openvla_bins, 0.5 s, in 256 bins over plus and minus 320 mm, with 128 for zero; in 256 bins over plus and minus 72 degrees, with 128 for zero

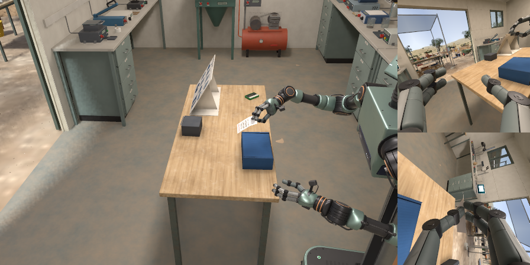R 285 -66 1654, -74 58 -35, -35 -77 -52, 0, tips 0 -5 145, 12 7 146, -12 7 146. L 331 213 1340, -77 -34 54, 63 -21 75, 65, tips 0 42 145, 12 -40 147, -12 -41 146. Base. Camera 1955, -4 -83 -56

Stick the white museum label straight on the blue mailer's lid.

128 128 128 128 128 128 0 128 128 128 128 128 128 128 128 128 127 129 128 128 128 128 132 128 128 128 128 128 128 128 128 128 125 122 128
